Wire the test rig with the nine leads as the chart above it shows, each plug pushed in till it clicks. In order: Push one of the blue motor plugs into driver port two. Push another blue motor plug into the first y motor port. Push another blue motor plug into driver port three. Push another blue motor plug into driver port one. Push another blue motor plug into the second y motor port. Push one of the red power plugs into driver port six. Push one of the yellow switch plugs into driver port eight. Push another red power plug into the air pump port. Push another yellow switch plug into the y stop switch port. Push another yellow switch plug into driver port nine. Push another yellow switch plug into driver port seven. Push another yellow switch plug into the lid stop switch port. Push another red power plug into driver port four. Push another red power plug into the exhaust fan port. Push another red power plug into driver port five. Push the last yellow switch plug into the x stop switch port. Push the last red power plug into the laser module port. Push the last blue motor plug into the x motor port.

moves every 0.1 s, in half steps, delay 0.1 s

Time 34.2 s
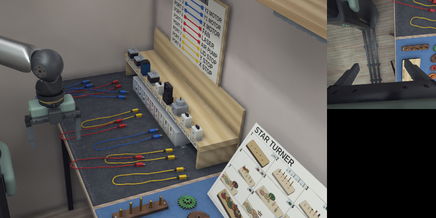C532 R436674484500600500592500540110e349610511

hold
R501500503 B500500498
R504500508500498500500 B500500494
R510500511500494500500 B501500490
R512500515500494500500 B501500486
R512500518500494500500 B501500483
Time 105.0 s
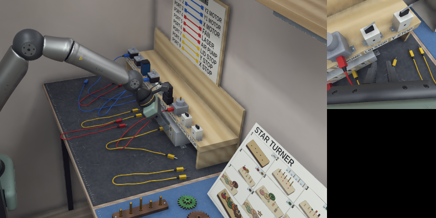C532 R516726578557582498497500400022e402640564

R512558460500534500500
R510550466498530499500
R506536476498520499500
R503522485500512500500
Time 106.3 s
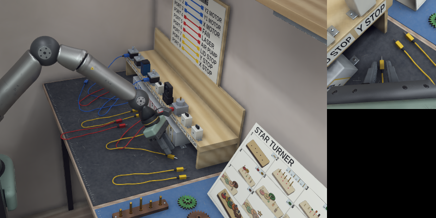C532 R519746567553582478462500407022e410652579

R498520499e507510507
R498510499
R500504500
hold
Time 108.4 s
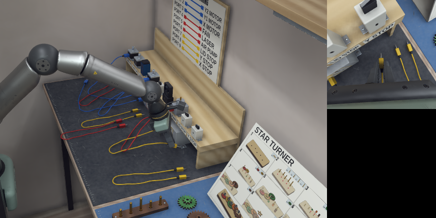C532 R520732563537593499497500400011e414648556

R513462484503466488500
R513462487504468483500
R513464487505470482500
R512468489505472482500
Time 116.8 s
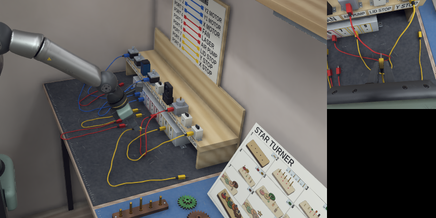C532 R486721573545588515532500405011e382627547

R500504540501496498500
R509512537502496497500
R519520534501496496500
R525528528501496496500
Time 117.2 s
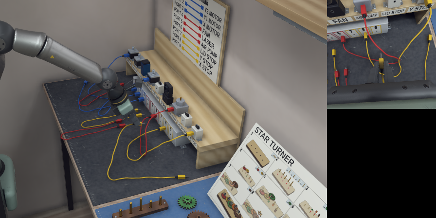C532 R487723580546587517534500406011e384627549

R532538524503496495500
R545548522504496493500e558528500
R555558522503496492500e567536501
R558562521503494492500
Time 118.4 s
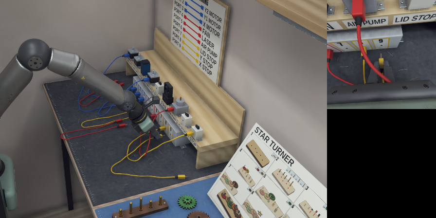C532 R507744590553582523540500409011e408642552

R526498505499500502500
R526500508
R522500510
R527500510
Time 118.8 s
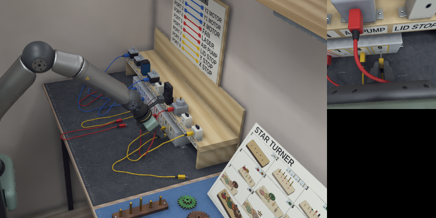C532 R512744591552582523540500409011e410644553

R528500511
R533500515
R527500513
R524500511
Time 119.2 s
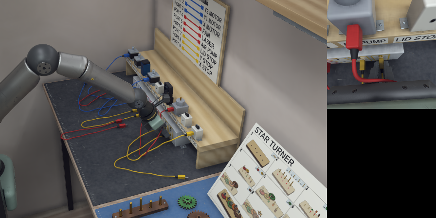C532 R516744593550584522540500409011e414648554

R522500510
R514500507
R508500503
R502500501502500494500
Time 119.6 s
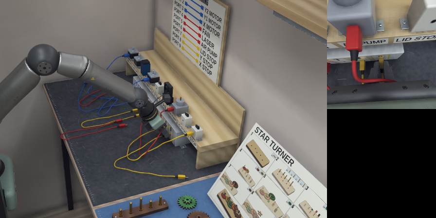C532 R516744593550584522540500408011e414647555

R500500500
hold
hold
R500500500500500500511
hold
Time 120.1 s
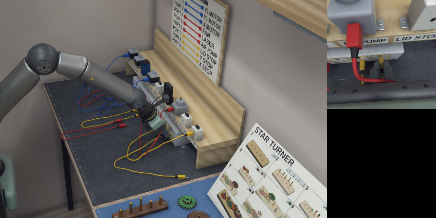C532 R516744593552583523540500408011e413647554

hold
hold
R497494498
R491486496
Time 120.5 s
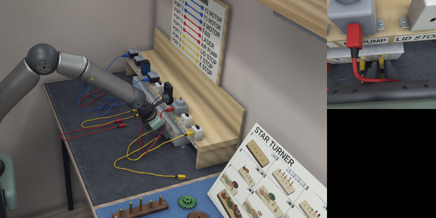C532 R515744593552583523540500408022e413647554

R481474500
R472464506
R467464514
R465476525
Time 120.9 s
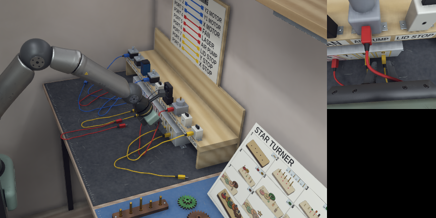C532 R511737594552582523540500408022e409643554

R464488541
R457498558
R452508574
R449514581
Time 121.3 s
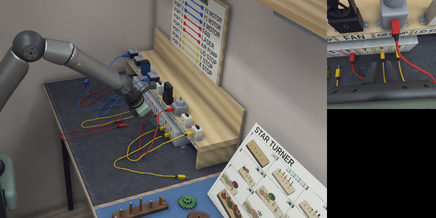C532 R502735604552583523540500408022e402638560

R451518585
R453518586
R457520584
R462520576
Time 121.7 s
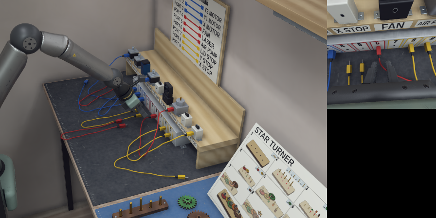C532 R491739623552583523540500408022e396638573

R470516560
R481510540501500498500
R491504521
R497502508500500500500
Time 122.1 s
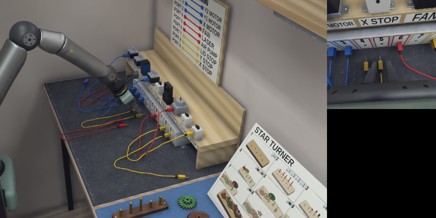C532 R486742634552582523540500408022e392641584

hold
hold
hold
R500514500
R498528499
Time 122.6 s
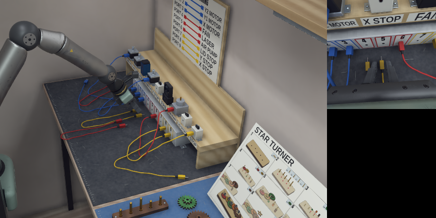C532 R485743635552582523540500408022e392641585

R500534500
R501530498
R501518498
R498506499
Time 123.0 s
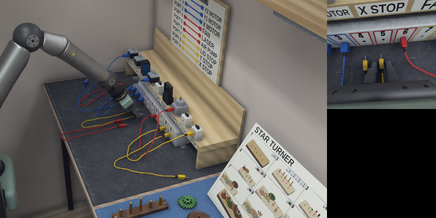C532 R485749635552582523540500408022e394643587

hold
hold
R500500500500500500478
hold
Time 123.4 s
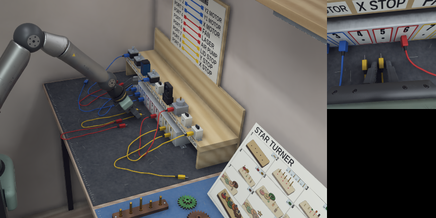C532 R485750635552582523540500408019e394644587

hold
hold
R500498500
R500488500
R501472498
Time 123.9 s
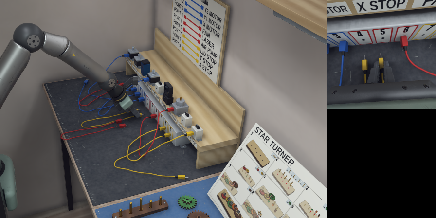C532 R485749635552582523540500408011e394643587

R503450499
R506432499
R507432497
R509440494
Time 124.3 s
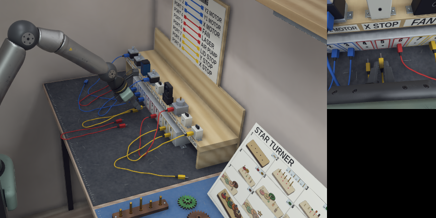C532 R486736634552582523540500408011e390639582

R512454486
R515466477
R519482467
R523494458
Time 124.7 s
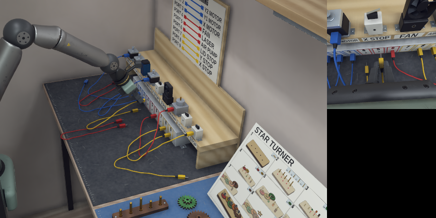C532 R489728630552582523540500408011e389636578

R524506456
R524516456
R520528458
R516540461
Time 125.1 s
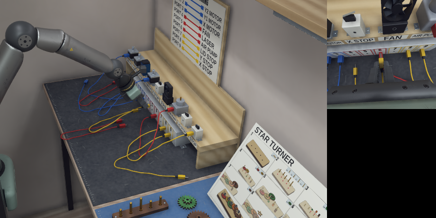C532 R494730621552582523540500408011e393636573

R514550464
R511554469
R507544478
R504530486
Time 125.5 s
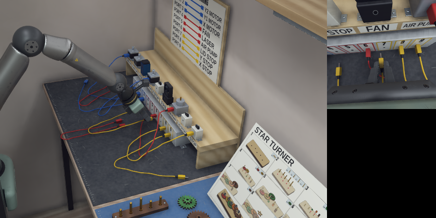C532 R497741613552582523540500408011e399639570

R500516493
hold
hold
hold
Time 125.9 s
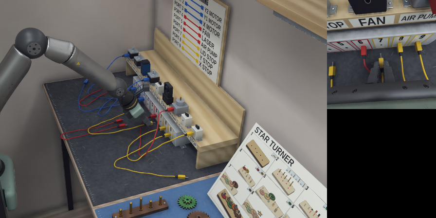C532 R497744612552582523540500408011e401640569

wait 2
R515500503501500498500
R527500506
R527500506
R523500508
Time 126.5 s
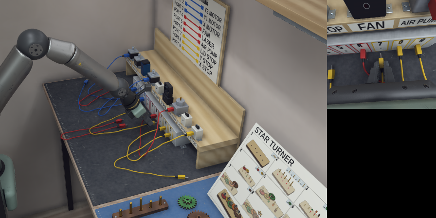C532 R500744613553582523540500408011e403642570

R526500512
R529500514
R530500513
R532500514
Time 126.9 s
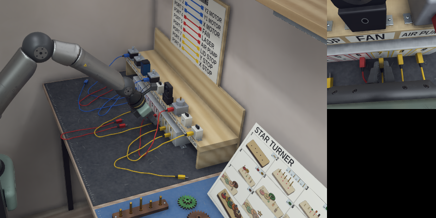C532 R505744614552582523540500408011e406645571

R527500513
R524498511
R516498508
R508498503
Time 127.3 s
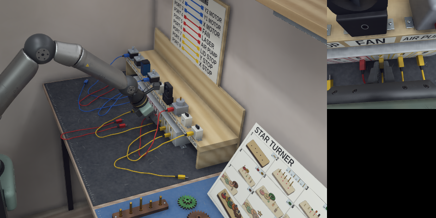C532 R506744615550584522540500408011e407646571

R503498502
R500498500
hold
hold
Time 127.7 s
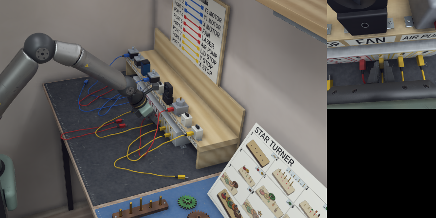C532 R506744615552582523540500408011e407645571

R500498500501500498511
hold
hold
hold
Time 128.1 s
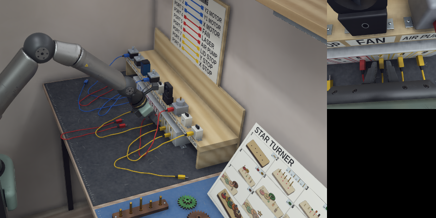C532 R506744615553582523540500408022e406645571

R498498499
R494490498
R488480500
R481466507500498500500e479480488
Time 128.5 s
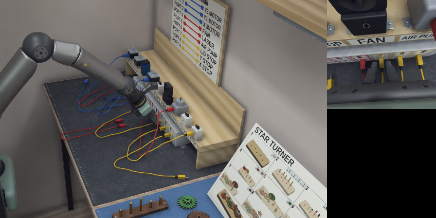C532 R505742615553582523540500408022e406644571

R475458517500496500500
R471464526500494500500
R467478536500494500500
R465494539500494500500
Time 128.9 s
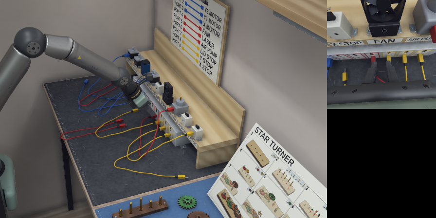C532 R499734619552582525543500410022e400640569

R460508546500492500500
R454522559500490500500
R449530570500490500500
R450528572500490500500
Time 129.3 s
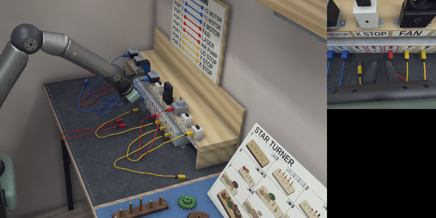C532 R490737631550582528549500413022e396639574

R457524565500490500500
R471518548500492500500
R483510530
R491502513
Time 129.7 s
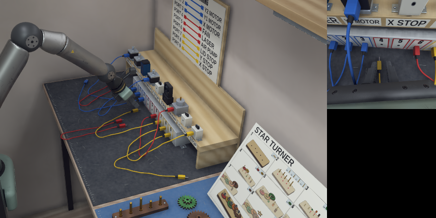C532 R482742643549582531554500416022e394641582

hold
hold
hold
hold
R500516500499504502500
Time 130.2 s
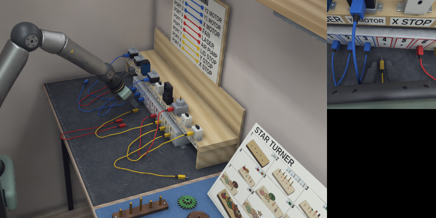C532 R481742644549581531554500416022e393641583

R500530500499506502500
R500536500499506502500
R498532499
R500520500
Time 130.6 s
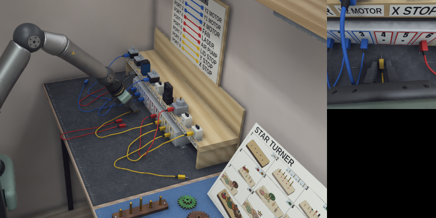C532 R481749644549582529551500414022e394644587

hold
hold
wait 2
R500500500500500500478
hold
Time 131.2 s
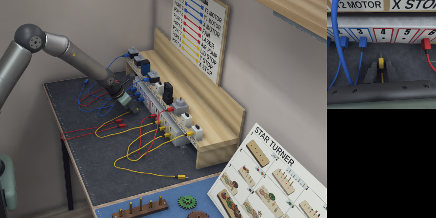C532 R481750644549582529551500414022e395644587

hold
hold
R500498500
R500488500
R501474498
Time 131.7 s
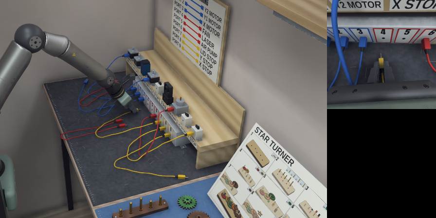C532 R481750644549582529551500414011e395644587

R502454497
R503440492500502500500
R503440488
R507448483500502500500
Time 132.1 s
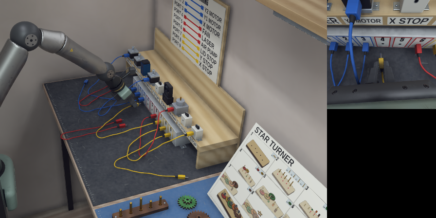C532 R481740643549582529550500414011e392640584

R514454471500504500500
R521456461
R528458447500502500500
R533458435500504500500
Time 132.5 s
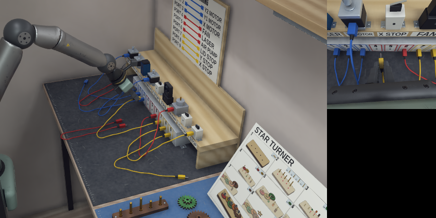C532 R484729637550582528549500413011e389636578

R538458424
R541460417500504500500
R543460413
R542460418500502500500
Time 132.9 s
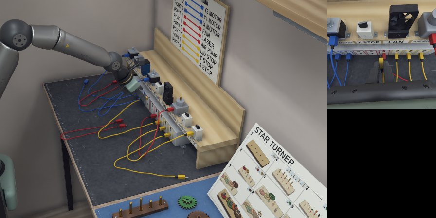C532 R492720621551582526546500411011e390633567

R541464424500504500500
R536468430500504500500
R533476438e512500467
R531486442500502500500e514504471
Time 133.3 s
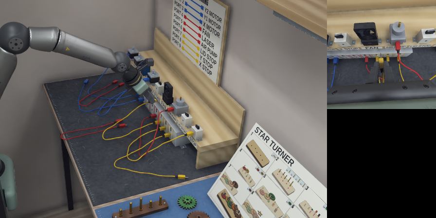C532 R501712604551582525544500410011e392632559

R532496444500504500500e517506478
R531504449
R533510450500502500500
R533518450500502500500
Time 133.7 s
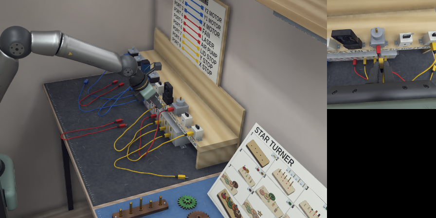C532 R508711591551582524543500410011e395633553

R535524451498504499500
R534530453
R525524466
R515516477
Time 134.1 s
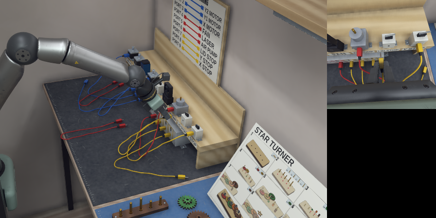C532 R515716581552582523541499409011e401637550

R507508490500502500500
R502504497
hold
hold
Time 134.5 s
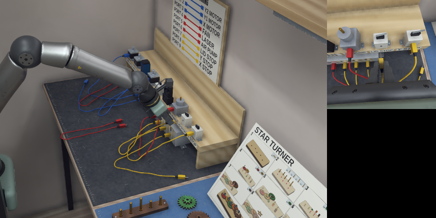C532 R518718578552582522540500408011e404638549

R511502502
R521502504
R524502506
R522500510501500498500
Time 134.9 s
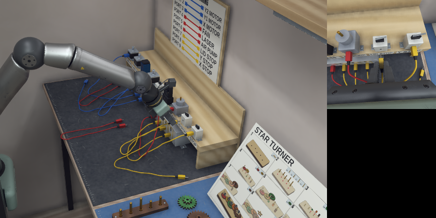C532 R521718578552582522540500408011e406640550

R526500512
R528498511
R531500515
R529502514
